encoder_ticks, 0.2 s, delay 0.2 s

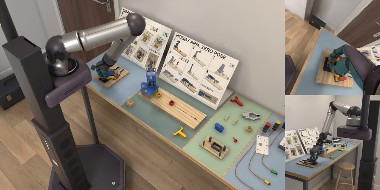R joints 35 79 32 118 -41 -7 -63, 353 117 49, 0 1 -100, 21 98 1, 10, tips 8 34 123, 25 58 125, 6 61 125, -10 42 56, -22 42 51. Torso joints 864. Base. Camera -446 -994 1248, 50 49 -72, 67 -74 -3
2444,2951,2411,3389,1580,1966,1331,10,8,34,123,25,58,125,6,61,125,-10,42,56,-22,42,51,864,0,0,2048

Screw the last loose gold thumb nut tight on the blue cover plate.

2443,2946,2410,3393,1583,1961,1332,21,7,30,123,25,64,125,6,67,125,-10,41,58,-22,42,52,864,0,0,2048
